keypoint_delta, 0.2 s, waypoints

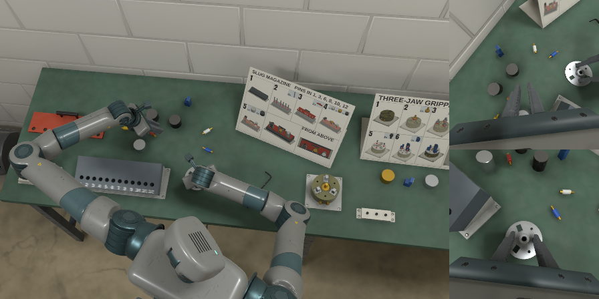R -204 1821 720, -19 91 38, 90 0 43, 50. L -354 1726 890, 36 91 22, 53 0 -85, 19. Base. Camera 1846, -5 91 42, 100 5 0

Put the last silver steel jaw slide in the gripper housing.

R500501500536498518464498483 L500500500500500500500500500 B500500500
